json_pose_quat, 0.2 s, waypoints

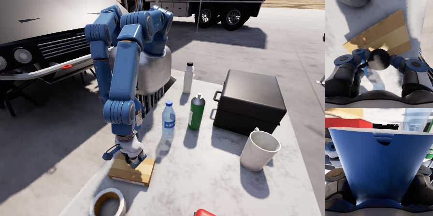R 432 283 868, 17 98 0, -98 17 0, 55, tips 0 -41 115, 15 35 117, -15 37 117. L 586 379 827, 0 0 -100, -10 -100 0, 32, tips 0 30 114, 15 -23 117, -16 -25 117. Camera 798 644 1302, -68 -41 -61, -51 86 0
{"right": {"position": [0.432, 0.283, 0.868], "rotation": [0.542, -0.454, 0.541, 0.455], "gripper": 0.055, "thumb": [0.000, -0.041, 0.115], "index": [0.015, 0.035, 0.117], "middle": [-0.015, 0.037, 0.117]}, "left": {"position": [0.586, 0.379, 0.827], "rotation": [0.001, 0.999, -0.050, -0.001], "gripper": 0.032, "thumb": [0.000, 0.030, 0.114], "index": [0.015, -0.023, 0.117], "middle": [-0.016, -0.025, 0.117]}}

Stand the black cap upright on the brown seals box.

{"right": {"position": [0.432, 0.284, 0.869], "rotation": [0.541, -0.454, 0.542, 0.455], "gripper": 0.040, "thumb": [0.000, -0.022, 0.110], "index": [0.015, 0.017, 0.111], "middle": [-0.015, 0.016, 0.111]}, "left": {"position": [0.588, 0.379, 0.807], "rotation": [0.000, 0.999, -0.050, 0.000], "gripper": 0.017, "thumb": [0.000, 0.012, 0.106], "index": [0.012, -0.008, 0.109], "middle": [-0.012, -0.008, 0.108]}}
